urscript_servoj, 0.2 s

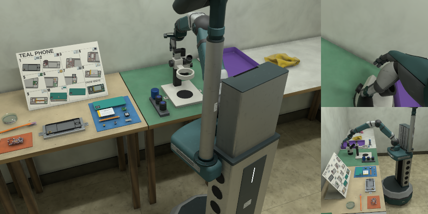R joints 23 36 78 28 7, 700 -251 146, 4 7 -100, 88 -48 0, 85, tips 16 -4 124, 21 96 126, 4 96 125. Torso joints 509. Base. Camera -702 820 947, 68 -47 -56, -58 -81 -2
servoj([0.4018, 0.6355, 1.3578, 0.4942, 0.1293])
rq_move(30)
set_thumb([0.016, -0.004, 0.124])
set_index([0.021, 0.096, 0.126])
set_middle([0.004, 0.096, 0.125])
set_torso([0.509])
set_base([0.000, 0.000, 0.0000])

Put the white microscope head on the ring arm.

servoj([0.4002, 0.5896, 1.4266, 0.4796, 0.0195])
rq_move(27)
set_thumb([0.013, -0.005, 0.124])
set_middle([0.004, 0.096, 0.126])
set_base([0.000, 0.000, -0.0003])
